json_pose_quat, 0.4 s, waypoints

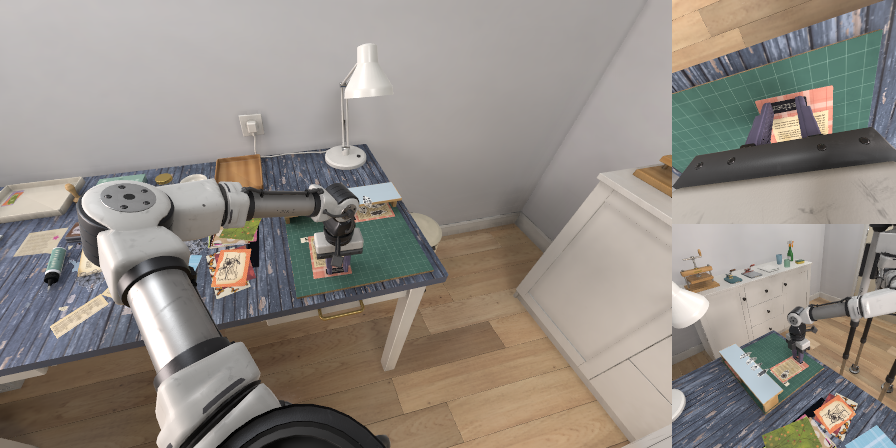R 686 -162 772, 0 1 -100, 11 99 1, 32. Camera 248 -23 1380, 69 -21 -70, -29 -96 0
{"arm": {"position": [0.686, -0.162, 0.772], "rotation": [0.001, 0.055, 0.998, 0.007], "gripper": 0.032}}

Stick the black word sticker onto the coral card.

{"arm": {"position": [0.694, -0.163, 0.790], "rotation": [0.043, 0.127, 0.991, 0.014], "gripper": 0.022}}
